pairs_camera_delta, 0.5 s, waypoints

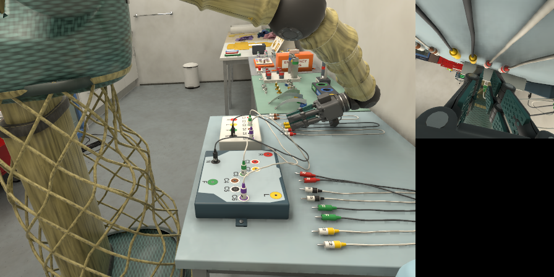R 295 -62 958, -90 34 26, -9 44 -89, 16. Base. Camera 424, -7 -90 -43

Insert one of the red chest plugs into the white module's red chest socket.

position x=-4 y=+13 z=+9 rotation rx=+0.0 ry=+0.3 rz=+0.1 | base forward=+0 left=+0 turn_left=+0.0
